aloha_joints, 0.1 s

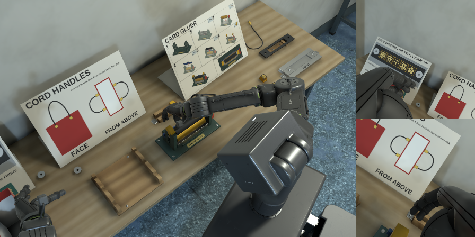R joints 21 65 -44 115 28 -56 74, 491 -294 149, 9 19 -98, 95 -30 3, 44, tips 12 10 104, 20 67 105, 5 67 105, -8 35 49, -18 34 44. L joints 51 68 -33 121 72 -60 94, 528 213 449, 24 -79 -57, -91 -39 16, 81, tips 13 10 103, 18 -89 104, 3 -89 105, -11 -90 102, -24 -88 86. Torso joints 839. Base. Camera 51 346 1303, 31 -48 -82, -84 -54 0
[0.893, 1.187, -0.570, 2.115, 1.249, -1.054, 1.633, 1.00, 0.013, 0.010, 0.103, 0.018, -0.089, 0.104, 0.003, -0.089, 0.105, -0.011, -0.090, 0.102, -0.024, -0.088, 0.086, 0.371, 1.133, -0.765, 2.006, 0.486, -0.969, 1.293, 0.55, 0.012, 0.010, 0.104, 0.020, 0.067, 0.105, 0.005, 0.067, 0.105, -0.008, 0.035, 0.049, -0.018, 0.034, 0.044, 0.839, 0.000, 0.000, 0.000]

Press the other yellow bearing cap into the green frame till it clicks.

[0.894, 1.185, -0.571, 2.114, 1.249, -1.056, 1.632, 1.00, 0.013, 0.010, 0.103, 0.018, -0.089, 0.104, 0.003, -0.089, 0.105, -0.011, -0.090, 0.102, -0.024, -0.088, 0.086, 0.435, 1.165, -0.756, 1.861, 0.596, -0.885, 1.151, 0.61, 0.012, 0.008, 0.104, 0.020, 0.069, 0.105, 0.005, 0.070, 0.105, -0.008, 0.034, 0.053, -0.018, 0.033, 0.047, 0.839, 0.000, 0.000, 0.000]
